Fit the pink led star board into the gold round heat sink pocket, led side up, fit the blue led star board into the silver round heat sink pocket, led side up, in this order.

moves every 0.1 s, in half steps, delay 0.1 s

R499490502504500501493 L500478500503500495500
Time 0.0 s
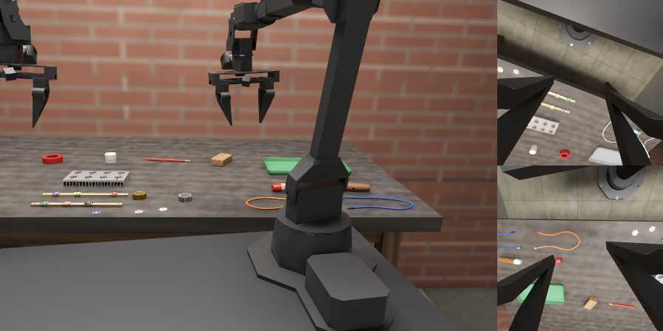C517 R500544475501600498402500480066 L395542438498600498402498480066

R486496502502498501500
R466506499502496501490
R435520500502492501500
R407530502503490503493
R387536503501486504500
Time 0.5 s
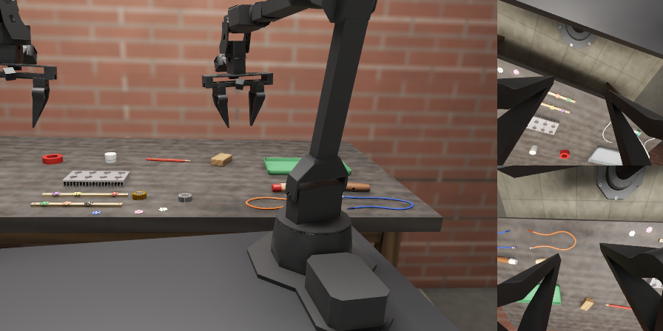C517 R495547475501600498402500478045 L396542437498600498402498480066

R377538506501486504500
R376538508501486504500
R376542508504486505492
R378546510504486505500
R380550509504486505493
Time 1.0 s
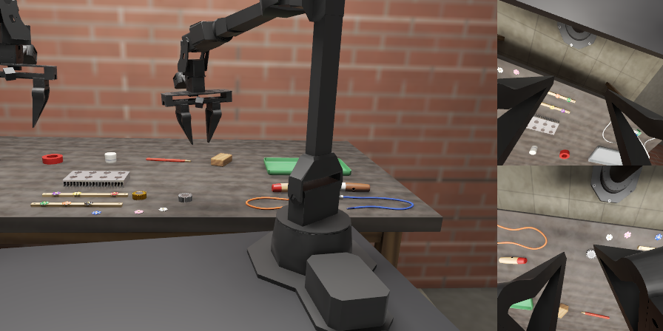C517 R472557474501600497405500469037 L396542437498600498402498480066

R382554509504488505500
R384560508502488506500
R388566509502488508500
R395574511502486508500
R410574511504488507500
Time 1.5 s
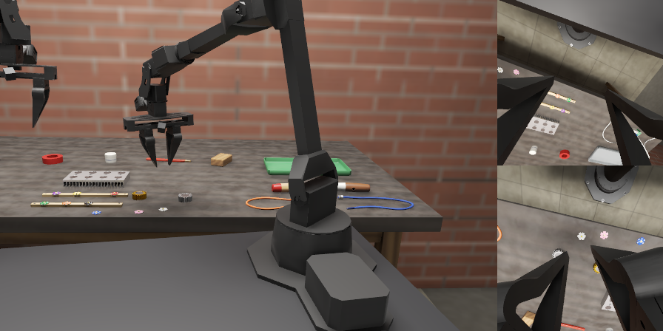C517 R453570475500600496408499461030 L396542437498600498402498480066

R427570508504490505500
R446556507504492505500
R462540507
R475524507
R481510507
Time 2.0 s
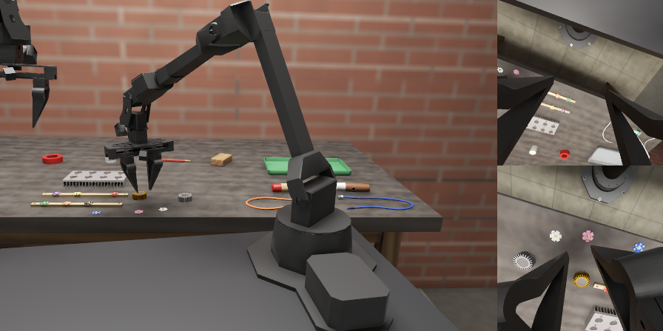C517 R442587476499600496410498456030 L396542437498600498402498480066

R485502506
hold
hold
R488488503
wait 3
R488488493505498505500
R486490487506500507500
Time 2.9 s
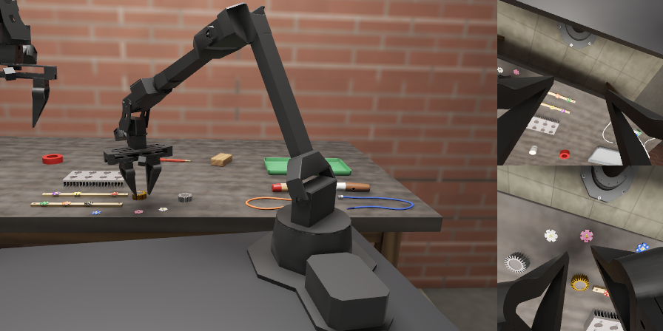C517 R441589476499600496410497456030 L396542437498600498402498480066

R486502481508500506500
R484510482
R487512489
R491512496
R494510500
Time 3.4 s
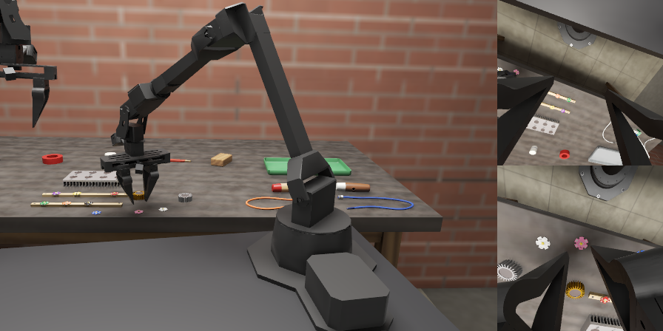C517 R439592473497600499410497456030 L396542437498600498402498480066

R496508499
hold
hold
hold
hold
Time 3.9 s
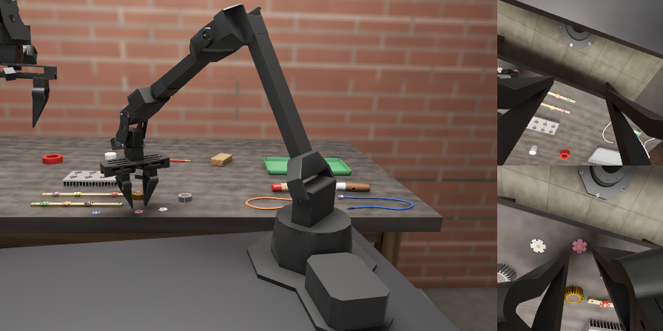C517 R439595473497600499410497456030 L396542437498600498402498480066

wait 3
R494500500500500500500
R492504500
R492508500
R488504503
R487504504501500504500
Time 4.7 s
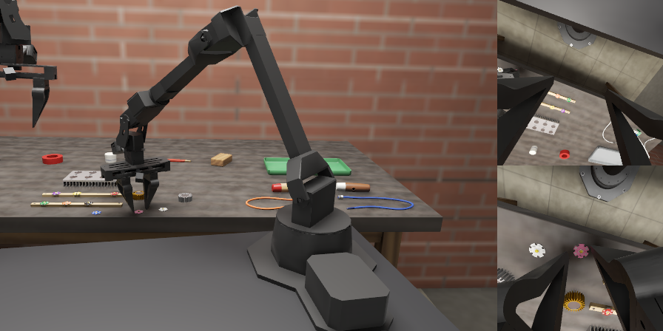C517 R440597473498600498410498456030 L396542437498600498402498480066

R488502503
R488500503
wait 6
R489498505501500504489
hold
R494498508502500501497
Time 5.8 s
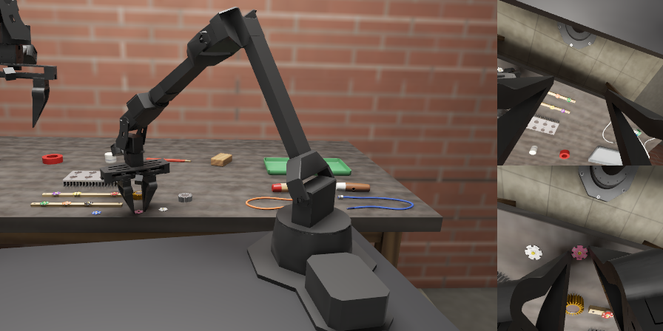C517 R439598472497600498410497456019 L396542437498600498402498480066

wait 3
R488480510505500505500
R485458515507498509500
R487432529506494507500
R490406544504486505500
R485400565504482505500
R481412580504482507500
R477434586505482509500
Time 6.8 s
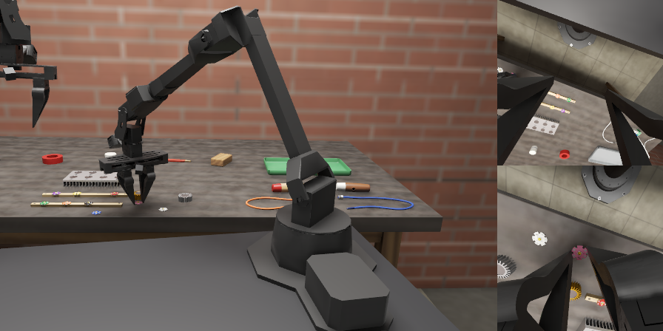C517 R439592476499600497413497450019 L396542437498600498402498480066

R477460586504482507500
R478484583504482505500
R477498579504484505500
R481508564504488505500
R486512546
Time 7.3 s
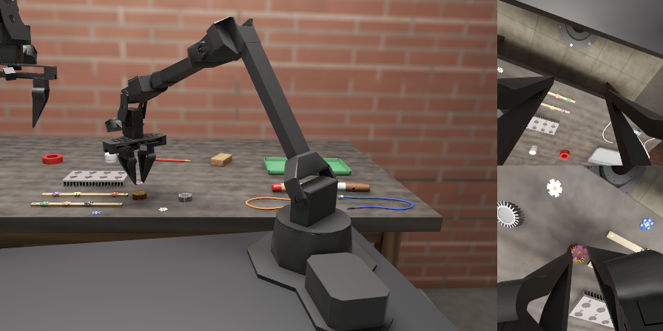C517 R435587490497600497421496439019 L396542437498600498402498480066

R490508530
R491502519
hold
R492486515
hold
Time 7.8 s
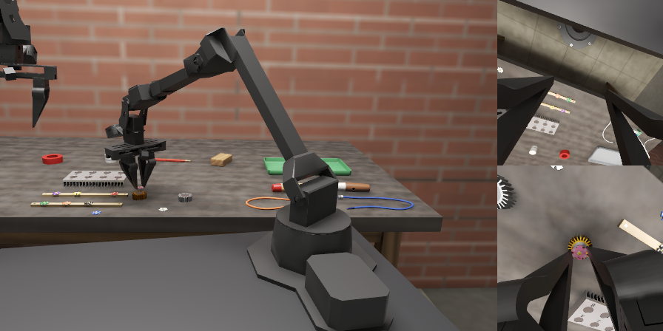C517 R434591495497600497422496437019 L396542437498600498402498480066

hold
R493482512504500505500
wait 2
R491488511502500506500
R490492507500500508500
R490496507
R490496509502500506500
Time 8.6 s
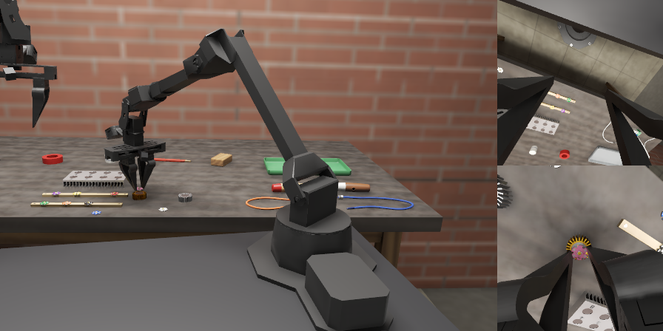C517 R434592495496600496423494437019 L396542437498600498402498480066

R494500510
R496500509
hold
R495490512503500503503
hold
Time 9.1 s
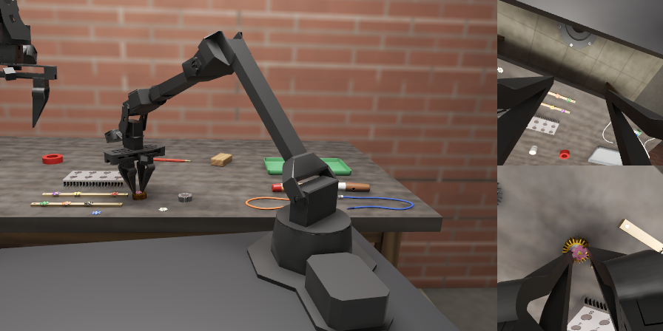C517 R433595494495600495423493437019 L396542437498600498402498480066

R495482512
R492462515507500509500
R488440518510500512509
R487436518512500511500
R488436518
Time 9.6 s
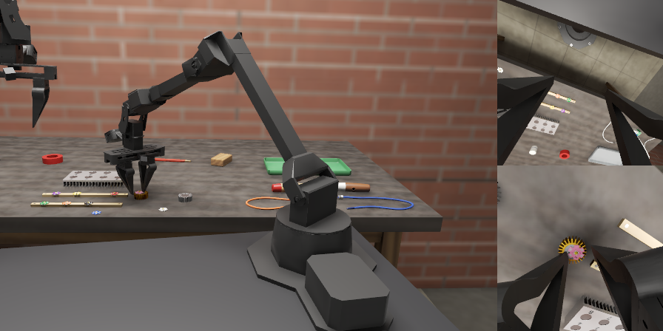C517 R433594495495600496423493437031 L396542437498600498402498480066

hold
hold
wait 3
R495466512504516505504
R501478510501530502500
R505492511500540500500
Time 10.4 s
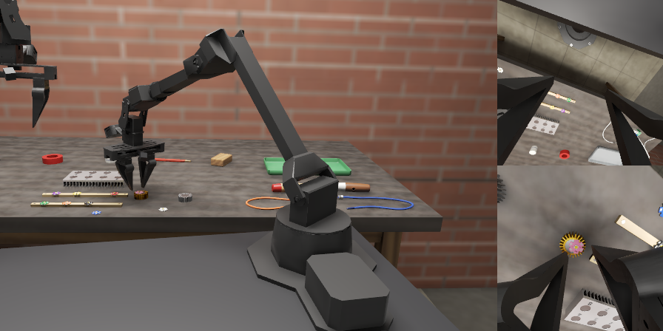C517 R432592495494600497422493438035 L396542437498600498402498480066

R508504512498542499500
R508510512498532499500
R505510511
R501504510
R496500509
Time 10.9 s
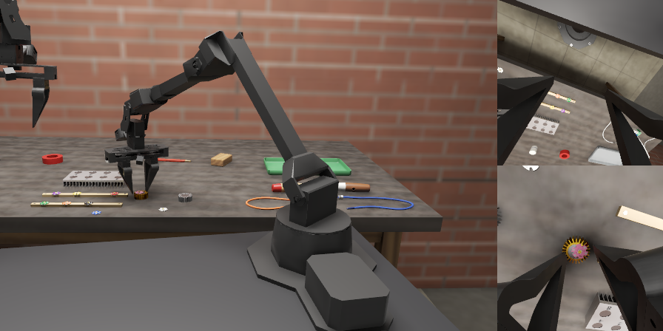C517 R434594496495600496410494457035 L396542437498600498402498480066

hold
hold
hold
hold
hold
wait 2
